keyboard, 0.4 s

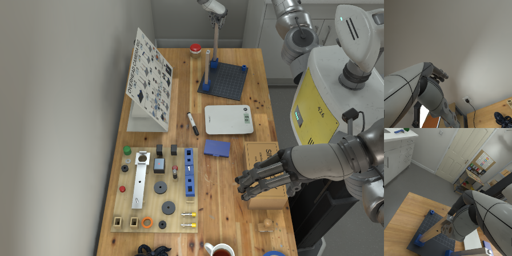R 120 963 1306, 3 100 0, 95 -2 -32, 4, tips 16 34 134, 17 60 135, 7 49 68, -11 46 60. L 144 570 281, -48 87 -11, 86 49 15, 104, tips 9 10 133, 25 -112 135, 6 -113 135, -11 -113 131. Base. Camera 1229, 0 81 59, 100 0 0

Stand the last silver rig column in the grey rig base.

R> f10 w1 x4
